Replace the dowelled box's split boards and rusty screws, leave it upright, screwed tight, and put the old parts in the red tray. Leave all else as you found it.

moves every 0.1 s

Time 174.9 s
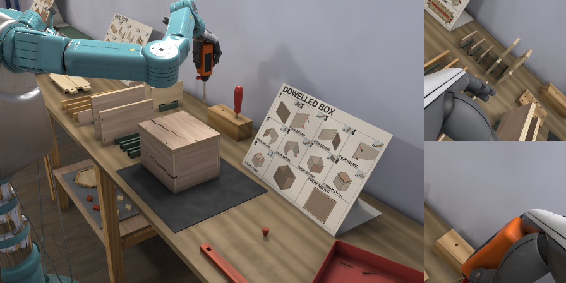C529 R497618586499600507575497566034t524521624i520572625m504570624e468589496 L384623615579540453480445419096t515512623i521396625m504394625e269584617

R543518493501512500500 L455517509487492512500
R527510496500508499500 L471510505492495508500
L489504502
R500499500
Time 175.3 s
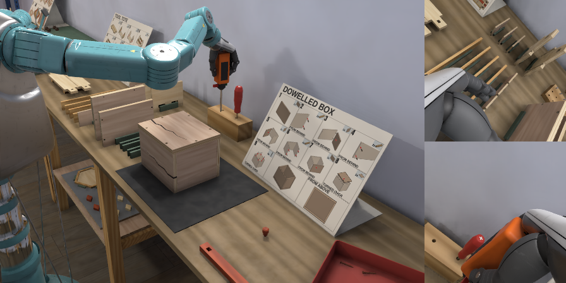C529 R509623584500600507582496557034t524521624i520572625m504570624e468590498 L372627617578543455493434425096t515512623i521396625m504394625e260584615

L500500500
hold
B501498505
B506495519
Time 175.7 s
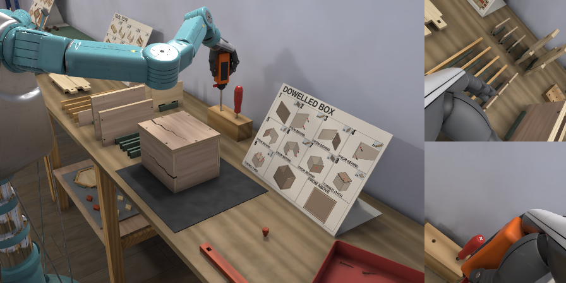C529 R509623585500600507582496558034t524521624i520572625m504570624e468590498 L371627618578544455494434425096t515512623i521396625m504394625e260584615

B511491535
B514488543
Rt500536486i500476492m500490496 B513489539
B508494525
